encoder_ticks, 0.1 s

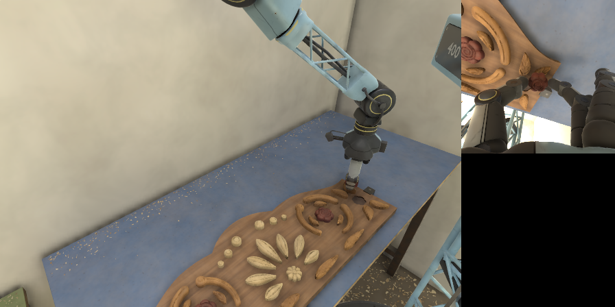R joints 21 89 -37 131 131 51 -61, 189 -328 80, -1 -2 -100, -26 -97 2, 38, tips 0 -31 176, 30 112 167, 0 30 178, -30 110 168. Torso joints 850. Base. Camera 404 424 661, 19 -80 -56, -98 -21 -4
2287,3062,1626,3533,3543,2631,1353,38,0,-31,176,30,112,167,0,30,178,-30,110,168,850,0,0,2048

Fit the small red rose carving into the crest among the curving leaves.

2334,3054,1672,3571,3598,2624,1447,23,0,-28,175,30,112,167,0,26,177,-30,111,168,850,0,0,2048
